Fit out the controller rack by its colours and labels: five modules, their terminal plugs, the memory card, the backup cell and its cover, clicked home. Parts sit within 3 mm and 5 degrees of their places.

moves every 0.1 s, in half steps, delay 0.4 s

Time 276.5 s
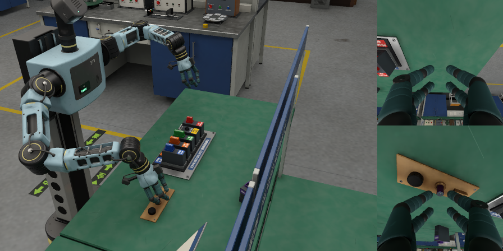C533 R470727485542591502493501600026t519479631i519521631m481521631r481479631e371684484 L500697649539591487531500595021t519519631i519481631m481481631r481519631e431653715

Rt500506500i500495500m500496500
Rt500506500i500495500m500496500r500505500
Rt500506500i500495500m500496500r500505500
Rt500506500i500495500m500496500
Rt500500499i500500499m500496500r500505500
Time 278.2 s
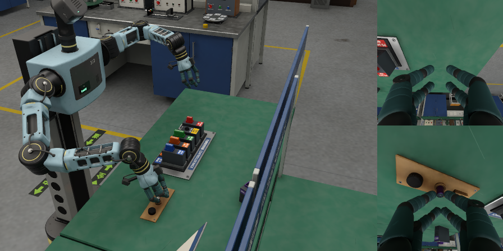C533 R470727485542591502493501600012t519486631i519514631m481508631r481495631e371684484 L500697649539591487531500595021t519519631i519481631m481481631r481519631e431653715

R498494501
R498490501
R498484501
R498482501
R498484501
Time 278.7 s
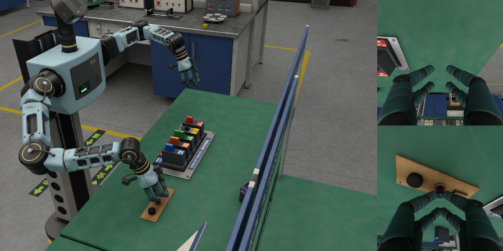C533 R470727485542591502493501600008t519488630i519512630m481506630r481496630e371684484 L500697649539591487531500595021t519519631i519481631m481481631r481519631e431653715

R498488501
hold
hold
hold
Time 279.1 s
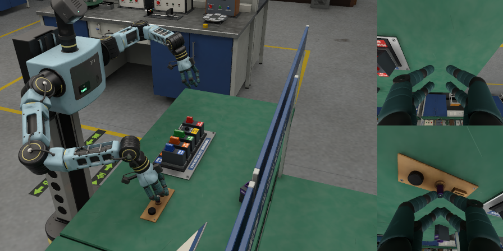C533 R470725485541591502493501600008t519488630i519512630m481506630r481496630e371683484 L500697649539591487531500595021t519519631i519481631m481481631r481519631e431653715

hold
hold
R499474504
R502448512
R509422535500498500500
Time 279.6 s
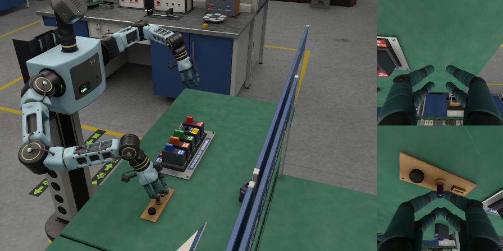C533 R470724485542591502493501600008t519488630i519512630m481506630r481496630e371683484 L500697649539591487531500595021t519519631i519481631m481481631r481519631e431653715

R515410563e537480503
R524412594500496500500e553482510
R529424615
R532440629502496499500
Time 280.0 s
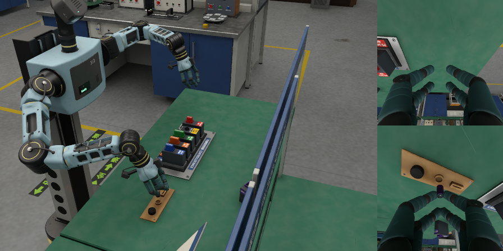C533 R471719487541591502493501600008t519488630i519512630m481506630r481496630e372682483 L500697649539591487531500595021t519519631i519481631m481481631r481519631e431653715

R533452637502496499500
R535462641502496499500
R535470643502494499500
R535474643
